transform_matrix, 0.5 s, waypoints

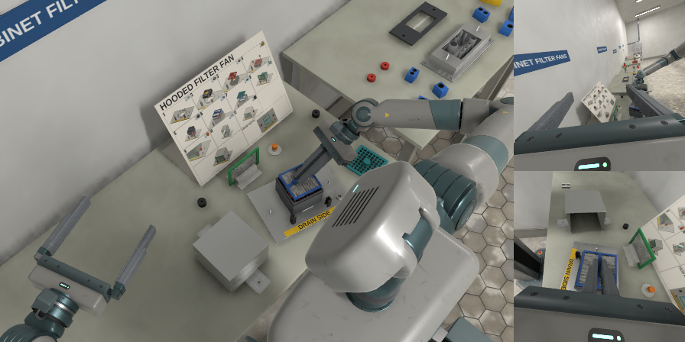R 421 -337 112, 22 68 -71, 95 -30 0, 8. L 478 153 478, 37 -93 -7, -93 -36 -9, 128. Camera 16 247 1273, 37 -37 -85, -72 -70 -1
right matrix: 0.210 0.953 0.217 0.421 0.673 -0.302 0.675 -0.337 0.709 0.005 -0.705 0.112; gripper: 0.008
left matrix: -0.061 -0.928 0.368 0.478 -0.101 -0.361 -0.927 0.153 0.993 -0.094 -0.071 0.478; gripper: 0.128

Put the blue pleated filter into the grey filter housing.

right matrix: 0.210 0.954 0.216 0.421 0.673 -0.301 0.676 -0.335 0.709 0.004 -0.705 0.112; gripper: 0.000
left matrix: -0.062 -0.927 0.370 0.478 -0.100 -0.363 -0.927 0.153 0.993 -0.094 -0.070 0.478
